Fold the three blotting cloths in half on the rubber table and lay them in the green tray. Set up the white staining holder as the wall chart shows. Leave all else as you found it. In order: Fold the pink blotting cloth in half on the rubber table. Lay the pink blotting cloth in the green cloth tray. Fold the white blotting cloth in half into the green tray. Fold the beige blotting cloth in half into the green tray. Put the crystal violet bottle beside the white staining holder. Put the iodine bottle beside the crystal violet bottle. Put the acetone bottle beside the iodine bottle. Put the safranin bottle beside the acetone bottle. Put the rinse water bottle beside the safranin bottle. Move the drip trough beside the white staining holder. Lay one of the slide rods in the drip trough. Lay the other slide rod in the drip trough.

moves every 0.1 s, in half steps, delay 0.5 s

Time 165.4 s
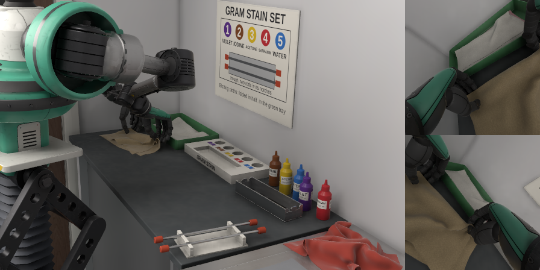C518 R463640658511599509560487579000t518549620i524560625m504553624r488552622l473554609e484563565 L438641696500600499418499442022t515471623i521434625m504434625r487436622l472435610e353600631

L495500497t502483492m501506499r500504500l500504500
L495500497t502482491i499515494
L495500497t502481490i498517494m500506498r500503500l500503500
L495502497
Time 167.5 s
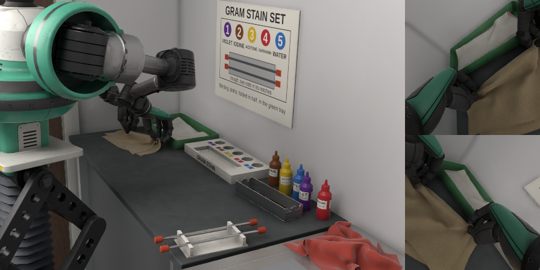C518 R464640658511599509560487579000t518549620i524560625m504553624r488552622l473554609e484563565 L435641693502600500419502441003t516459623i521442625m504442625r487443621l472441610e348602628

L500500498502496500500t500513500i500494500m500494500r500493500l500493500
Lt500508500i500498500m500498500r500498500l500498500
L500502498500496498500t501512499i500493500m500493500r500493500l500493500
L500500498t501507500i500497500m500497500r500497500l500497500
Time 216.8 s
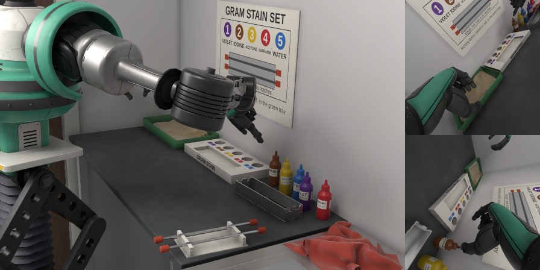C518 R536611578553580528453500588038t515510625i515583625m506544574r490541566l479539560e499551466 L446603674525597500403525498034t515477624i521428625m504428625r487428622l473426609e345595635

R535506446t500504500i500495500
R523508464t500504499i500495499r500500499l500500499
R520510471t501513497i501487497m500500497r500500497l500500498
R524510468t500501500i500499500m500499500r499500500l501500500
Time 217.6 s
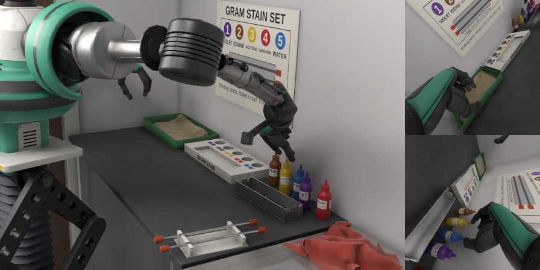C518 R552614553550582527453500588020t515522624i515570625m506544574r490541566l478539559e496536461 L446603673525597500403525498034t515477624i521428625m504428625r487428622l473426609e345595635

R510504486
R503500495
hold
hold
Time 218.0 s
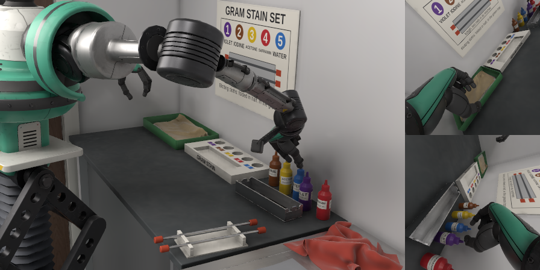C518 R557616547550582527453500588015t515525624i515567625m506543573r490541565l479539559e495537461 L446603674525597500403525498034t515477624i521428625m504428625r487428622l473426609e345595635

R507512503
R513524504
R515530506498500500500
R515526506
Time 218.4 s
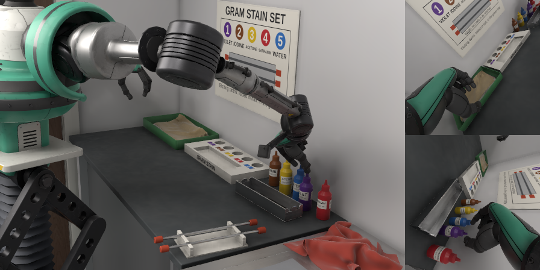C518 R559617543550582526453500588019t515523624i515570625m506544575r490540566l478539560e495537460 L446603674525597500403525498034t515477624i521428625m504428625r487428622l473426609e345595635

R511520504
R507512503
R507508503
R507508503
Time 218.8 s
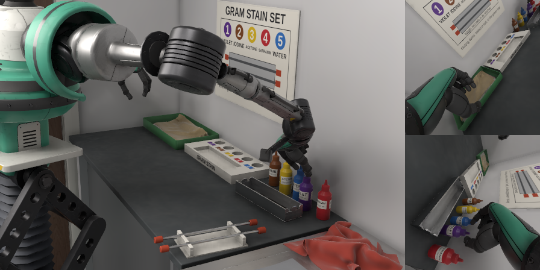C518 R561621544550583526453500588019t515523624i515570625m506544575r490540566l478539560e497541462 L446603674525597500403525498034t515477624i521428625m504428625r487428622l473426609e345595635

R507510503
R505508503
R502504502
hold
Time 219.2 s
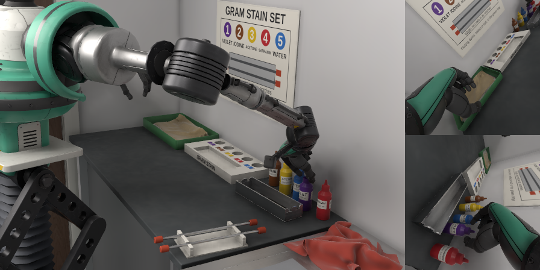C518 R563624545550583526453501588019t515523624i515570625m506544575r490540566l478539560e498545463 L446603674525597500403525498034t515477624i521428625m504428625r487428622l473426609e345595635

hold
Rt500503500i500499500
Rt500505500i500497500
Ri500496500
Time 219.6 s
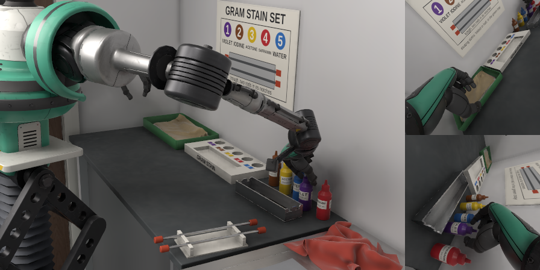C518 R564626546550583526453501588019t515523624i515570625m506544575r490540566l478539560e498547464 L446603674525597500403525498034t515477624i521428625m504428625r487428622l473426609e345595635

Rt500504500
Rt500503500i500496500
Rt500503500i500496500
Rt500503500i500496500
Rt500503500i500496500
Rt500504500i500496500
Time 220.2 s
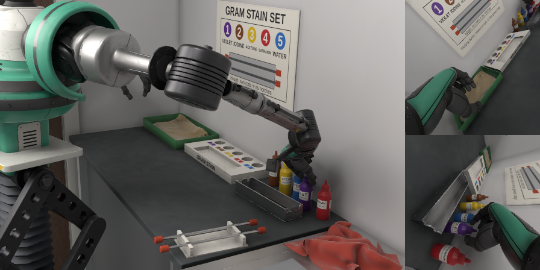C518 R564626546550583526453501588013t515527624i515567625m506544575r490540566l478539560e498547464 L446603674525597500403525498034t515477624i521428625m504428625r487428622l473426609e345595635

Rt500502500i500498500
Rt501507498i501494498m500500498r500500498l501500499
Rt501512496i502488496m500500497r500500497l501500497
Rt501513495i502487495m500500497
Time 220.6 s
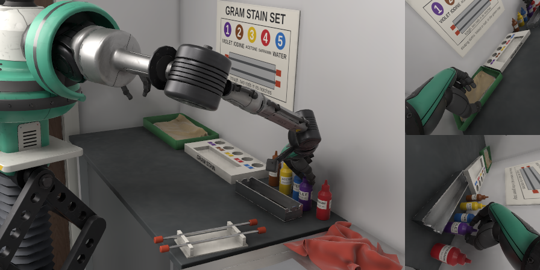C518 R564626546550583526453501588008t515530624i515563625m506544575r490540566l478539560e498547464 L446603674525597500403525498034t515477624i521428625m504428625r487428622l473426609e345595635

Rt501514496i502486496m500500497r500500497l501500497
Rm500500497r500500497l501501497
Ri502487496m500500497
Rm500500497r500500497l500500498
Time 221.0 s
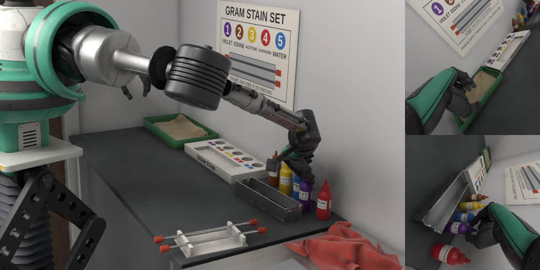C518 R564626546550583526453501588005t515532624i515561625m506544573r490540565l479539558e498547464 L446603674525597500403525498034t515477624i521428625m504428625r487428622l473426609e345595635

Rm500500497l500500498
R500492500
R500484500m500500497r500501498l500501498
R498472500
R498466498m500500497r500501498
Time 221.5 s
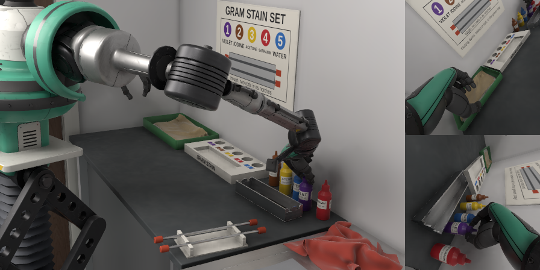C518 R564626546550583526453501588005t515532624i515561625m507544569r490540561l479540555e498547464 L446603674525597500403525498034t515477624i521428625m504428625r487428622l473426609e345595635

R498462498
R494462501m500501498r500501499l500501499
R477470507
R458480514
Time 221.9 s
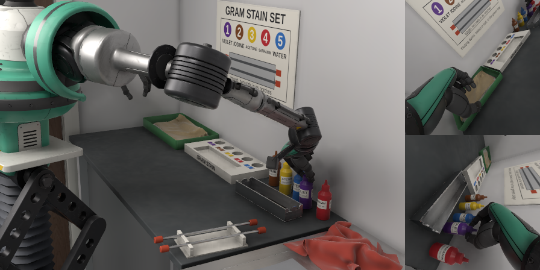C518 R564624546550583526453501588005t515532624i515560625m507544565r490541558l479540552e498546464 L446603674525597500403525498034t515477624i521428625m504428625r487428622l473426609e345595635

R446486518r499501499
R445486524
R448490548
R452496576500500502500
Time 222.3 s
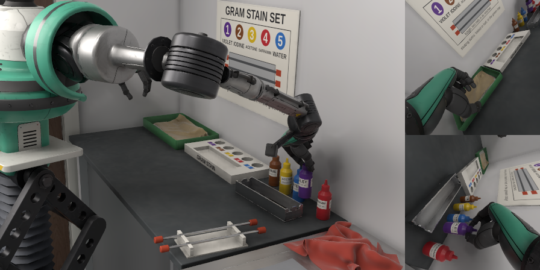C518 R562616546550583526453501588005t515532624i515560625m507545563r490542557l478541551e496540462 L446603674525597500403525498034t515477624i521428625m504428625r487428622l473426609e345595635

R453500592
R455498593
R455496591
R456496589502500500500
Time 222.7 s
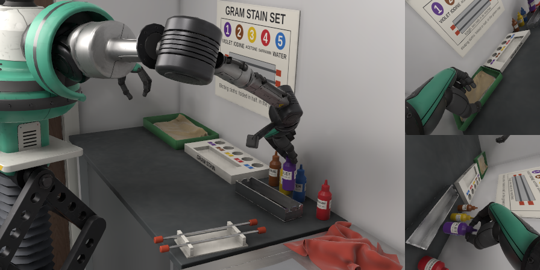C518 R551613552550583525453501588005t515532624i515560625m507545562r490543556l478541551e495535460 L446603673525597500403525498034t515477624i521428625m504428625r487428622l473426609e345595635

R456496589
R457496591
R455498591
R455498591
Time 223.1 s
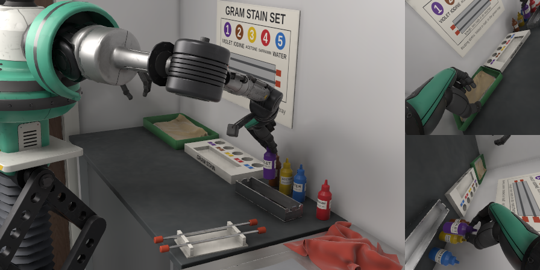C518 R543614569549583525453501588005t515532624i515560625m507545562r490543556l478542551e498544464 L446603674525597500403525498034t515477624i521428625m504428625r487428622l473426609e345595635

R454498590
R454498590
R454498590
R456498589
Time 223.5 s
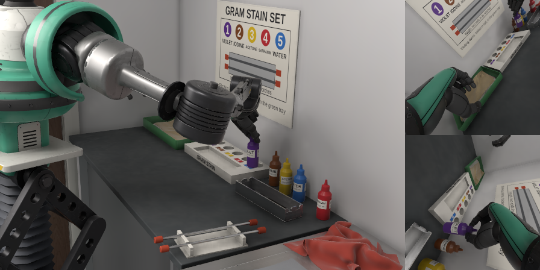C518 R533614590549583525454501589005t515532624i515560625m507545562r490543556l478542551e502568477 L446603673525597500403525498034t515477624i521428625m504428625r487428622l473426609e345595635

R454498590
R454498590
R455498591
R458498589
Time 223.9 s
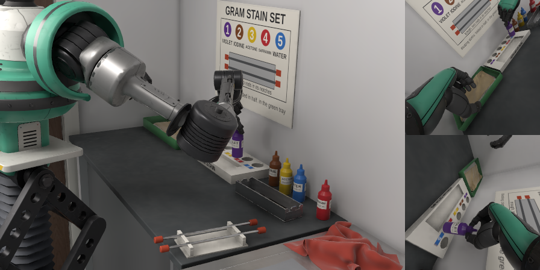C518 R525614606550583525454501589005t515532624i515560625m507545562r490543556l478542551e503578489 L446603674525597500403525498034t515477624i521428625m504428625r487428622l473426609e345595635

R477498580
R498500571
R512502567
R513504563
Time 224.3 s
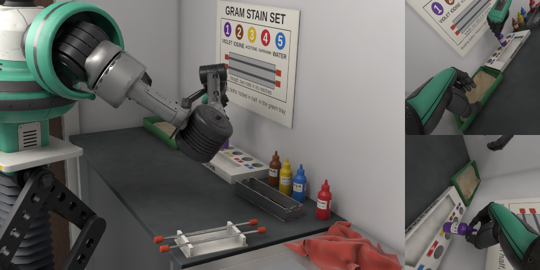C518 R514614628550583525454501589005t515532624i515560625m507545562r490543556l478542551e500586513 L446603674525597500403525498034t515477624i521428625m504428625r487428622l473426609e345595635

R511506549
R509506531
R507508519
R505506518
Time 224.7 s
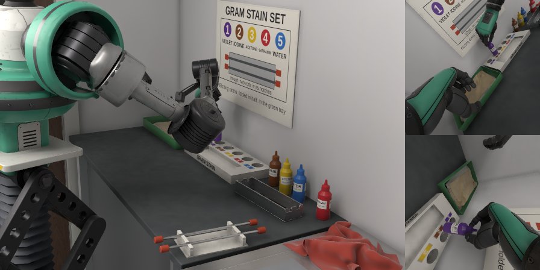C518 R512614644550583525454501589005t515532624i515560625m507545562r490543556l478542551e497586529 L446603674525597500403525498034t515477624i521428625m504428625r487428622l473426609e345595635

R504506512
R503502504
hold
hold
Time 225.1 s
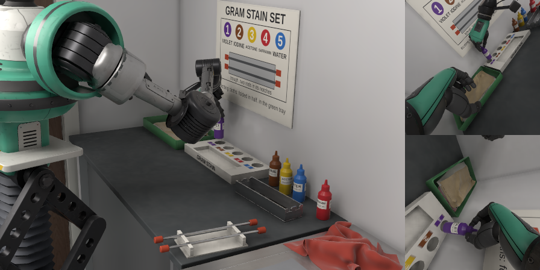C518 R514616652550583525454501589005t515532624i515560625m507545562r490543556l478542551e495584537 L446603674525597500403525498034t515477624i521428625m504428625r487428622l473426609e345595635

R500506500
R500512500502502500500
R500516500
R502514500502500500500
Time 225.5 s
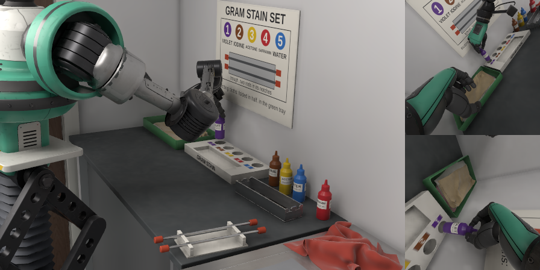C518 R514616653550583525454501589005t515532624i515560625m507545562r490543556l478542551e495584539 L446603674525597500403525498034t515477624i521428625m504428625r487428622l473426609e345595635

R502512500
R500510500
R500508500
R500508500
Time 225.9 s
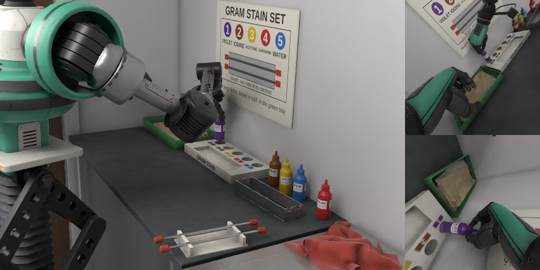C518 R514619653550583526454500589005t515532624i515560625m507545562r490543556l478542551e494585538 L446603674525597500403525498034t515477624i521428625m504428625r487428622l473426609e345595635

R500512500
R498516500
R500516500
R500514500
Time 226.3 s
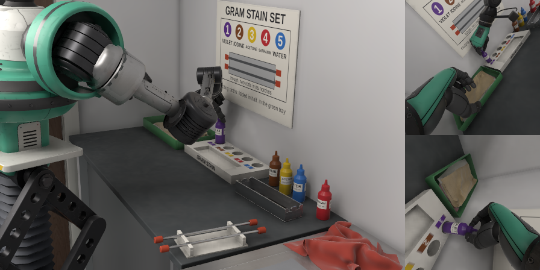C518 R515621653550583526454500589005t515532624i515560625m507545562r490543556l478542551e494586538 L446603674525597500403525498034t515477624i521428625m504428625r487428622l473426609e345595635

R500512498
R500508498
hold
R500500500
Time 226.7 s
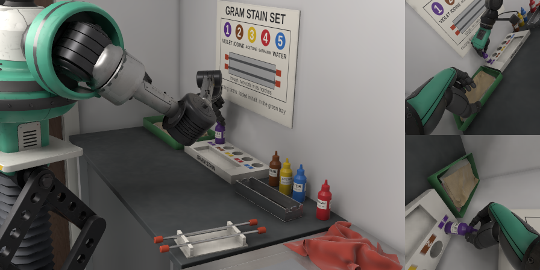C518 R514624654550583526454500589005t515532624i515560625m507545562r490543556l478542551e493586538 L446603674525597500403525498034t515477624i521428625m504428625r487428622l473426609e345595635

hold
hold
Rt501507498i501493498
Rt501500500i500499500
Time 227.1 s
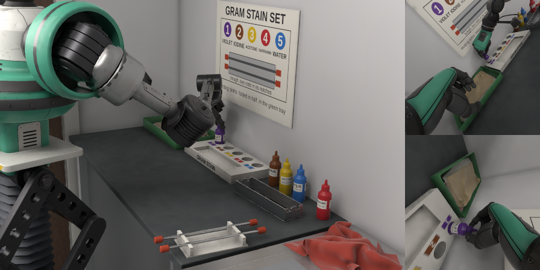C518 R515626653550583526454500589005t515532624i515560625m507545562r490543556l478542551e493587538 L446603674525597500403525498034t515477624i521428625m504428625r487428622l473426609e345595635

Rt500499500i500501500
Rt500499500i500502500
Rt500498500i500502500
Rt500498500i500503500
Rt500493500i499507500m500499504r500500503l500499503
Rr500499504
Rt500496500m500499508r500498507l501498506
Ri500502500m499500505
Rr500500503l500500503
Rm500500502r500500502l500500502
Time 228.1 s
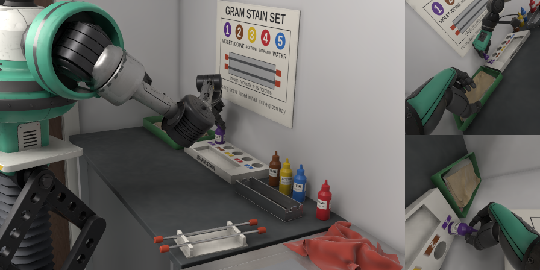C518 R515626653550583526454500589011t515529624i515564626m507545562r490543556l478541551e492587538 L446603674525597500403525498034t515477624i521428625m504428625r487428622l473426609e345595635

Rm500500502r500500502
Rm500500502
Rm500500502r500500502l501500501
Rm500500502
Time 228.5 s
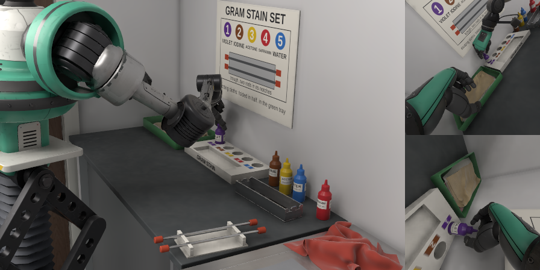C518 R515626653550583526454500589019t515523624i515571626m506544570r490541563l478539557e492587538 L446603674525597500403525498034t515477624i521428625m504428625r487428622l473426609e345595635

Rm500500502
R495492497
R487478492
R478462487
R469452484
R476456471
R493470451
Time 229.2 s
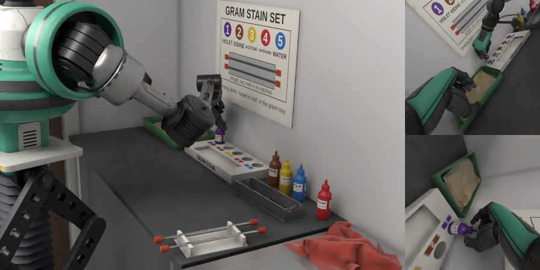C518 R515626653550583526454500589019t515523624i515571626m506543574r490541566l479539559e492587538 L446603674525597500403525498034t515477624i521428625m504428625r487428622l473426609e345595635

R514486429
R532494416
R543500409
R547500408
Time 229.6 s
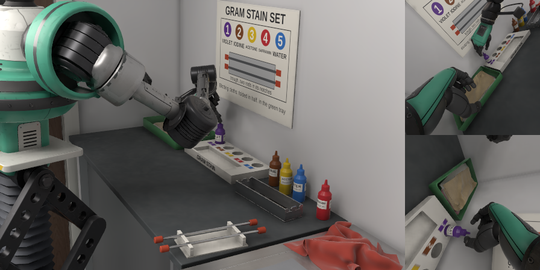C518 R510618651550582527454500589019t515523624i515571626m506543574r490541566l479539559e494587536 L446603674525597500403525498034t515477624i521428625m504428625r487428622l473426609e345595635

R547502408
R548502410498500500500
R548500410
R548500410
